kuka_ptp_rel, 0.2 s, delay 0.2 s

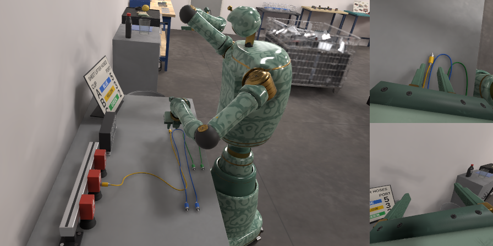R joints 129 3 76 141 5 -136 105, 286 -584 461, 83 -53 -16, -49 -84 25, 110. L joints 64 37 -84 118 -135 64 -24, 379 9 63, 6 -57 -82, -100 -9 -2, 31. Torso joints 336. Base. Camera 514 1323 813, -13 -87 -48, -99 9 10

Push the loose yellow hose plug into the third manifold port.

R: PTP_REL {A1 0.06, A2 -0.07, A3 -0.09, A4 0.10, A5 -0.05, A6 -0.07, A7 0.01}
L: PTP_REL {A1 -1.17, A2 -2.33, A3 -0.63, A4 -2.78, A5 -1.14, A6 -1.10, A7 0.19}
L: GRIP(20.5)
